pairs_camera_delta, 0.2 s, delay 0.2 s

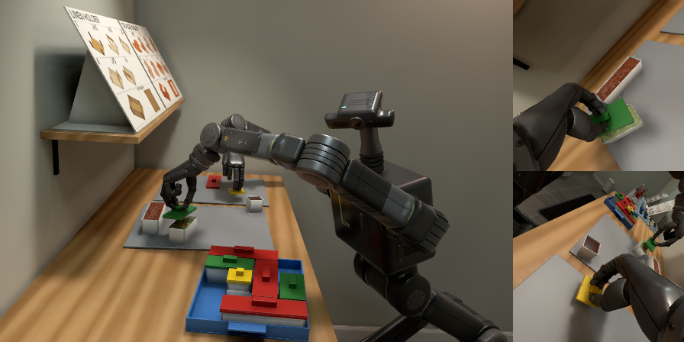R -69 51 1575, -7 97 25, 14 26 -96, 12, tips 15 31 125, 25 57 126, 6 58 126, -10 41 59, -22 40 54. L -208 91 1216, -6 97 25, 98 11 -18, 13, tips 15 -32 124, 24 -59 126, 7 -60 125, -10 -42 59, -22 -40 54. Base. Camera 1365, 7 -97 -25

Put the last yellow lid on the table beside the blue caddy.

R: position x=+0 y=-1 z=+8 rotation rx=+0.2 ry=+0.1 rz=-0.1 grip=-12 thumb thumb_x=+2 thumb_y=+10 thumb_z=-2 index index_x=-1 index_y=-5 index_z=-1 middle middle_x=+0 middle_y=-4 middle_z=-1 ring ring_x=+0 ring_y=+0 ring_z=+0 little little_x=+0 little_y=+0 little_z=+0 | L: position x=+0 y=-2 z=+8 rotation rx=+0.0 ry=-0.1 rz=+0.1 grip=-13 thumb thumb_x=+1 thumb_y=-7 thumb_z=-1 index index_x=-1 index_y=+4 index_z=-1 middle middle_x=+0 middle_y=+1 middle_z=-1 ring ring_x=+0 ring_y=+0 ring_z=+1 little little_x=+0 little_y=+0 little_z=+0 | base forward=+4 left=+10 turn_left=+0.0
